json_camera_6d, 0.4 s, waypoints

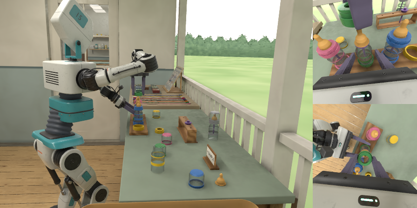R -121 -71 1660, -2 98 22, 93 -6 36, 57. L -125 64 1690, 80 56 19, 8 21 -97, 78. Base. Camera 493, 2 -98 -21
{"right": {"position": [-0.121, -0.071, 1.660], "rotation": [-0.366, -0.209, 0.907, 0.930, -0.059, 0.362], "gripper": 0.057}, "left": {"position": [-0.125, 0.064, 1.690], "rotation": [0.589, -0.798, -0.126, 0.082, 0.213, -0.974], "gripper": 0.078}, "base": [0.000, 0.000, 0.000]}

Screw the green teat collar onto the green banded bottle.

{"right": {"position": [-0.122, -0.027, 1.670], "rotation": [-0.355, -0.204, 0.912, 0.935, -0.054, 0.351], "gripper": 0.047}, "left": {"position": [-0.125, 0.064, 1.691], "rotation": [0.590, -0.796, -0.135, 0.067, 0.215, -0.974], "gripper": 0.078}, "base": [0.000, 0.000, 0.000]}
